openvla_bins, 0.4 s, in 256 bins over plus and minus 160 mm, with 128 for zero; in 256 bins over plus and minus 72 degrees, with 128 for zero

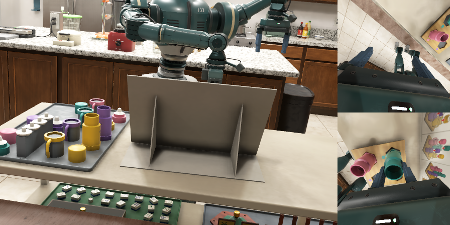R 152 -39 1375, -8 95 29, -7 28 -96, 44. L 413 -254 1571, -8 95 29, -95 1 -30, 110. Base. Camera 494, 8 -95 -29

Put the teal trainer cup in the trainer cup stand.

128 132 131 128 127 128 79 128 128 128 128 128 128 255 128 128 128
